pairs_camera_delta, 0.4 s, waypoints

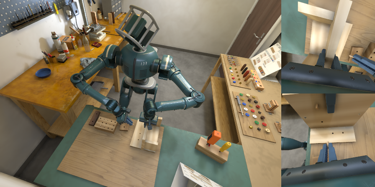R -70 212 984, 54 65 53, -9 67 -73, 6. L 45 223 934, -6 68 73, -97 -21 13, 18. Base. Camera 978, 5 -67 -74

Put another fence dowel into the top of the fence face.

R: position x=+53 y=+8 z=+16 rotation rx=+0.1 ry=+20.7 rz=-11.3 grip=-6 | L: position x=-2 y=+2 z=+2 rotation rx=+0.2 ry=+0.8 rz=-0.1 grip=-17 | base forward=+0 left=+0 turn_left=+0.0
